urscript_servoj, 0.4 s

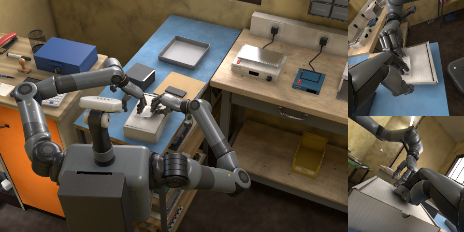R joints 14 53 -6 119 115 -50 -44, 526 -109 976, 18 68 -71, 28 66 70, 0, tips 17 42 122, 24 54 124, 6 56 124, -13 51 120. L joints 92 52 -76 103 110 -64 -10, 524 -11 981, -12 18 -98, -18 96 20, 41, tips 17 -18 123, 26 -75 125, 6 -75 125, -15 -75 121. Torso joints 582. Base. Camera -854 -300 2282, 72 6 -69, 6 -100 -2
servoj([0.2432, 0.9167, -0.1105, 2.0685, 2.0068, -0.8689, -0.7734]) # right
rq_move(255) # right
set_thumb([0.017, 0.042, 0.122]) # right
set_index([0.024, 0.054, 0.124]) # right
set_middle([0.006, 0.056, 0.124]) # right
set_ring([-0.013, 0.051, 0.120]) # right
servoj([1.6071, 0.9077, -1.3226, 1.8033, 1.9227, -1.1213, -0.1674]) # left
rq_move(147) # left
set_thumb([0.017, -0.018, 0.123]) # left
set_index([0.026, -0.075, 0.125]) # left
set_middle([0.006, -0.075, 0.125]) # left
set_ring([-0.015, -0.075, 0.121]) # left
set_torso([0.582])
set_base([0.000, 0.000, 0.0000])

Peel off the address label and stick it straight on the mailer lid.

servoj([0.2444, 0.9171, -0.1116, 2.0685, 2.0063, -0.8686, -0.7724]) # right
set_thumb([0.018, 0.053, 0.118]) # right
set_index([0.023, 0.047, 0.122]) # right
set_middle([0.006, 0.052, 0.123]) # right
servoj([1.5934, 0.9069, -1.3310, 1.8139, 1.9066, -1.1058, -0.1634]) # left
rq_move(148) # left
set_index([0.026, -0.076, 0.125]) # left
set_ring([-0.016, -0.075, 0.121]) # left
set_base([0.000, 0.000, -0.0002])
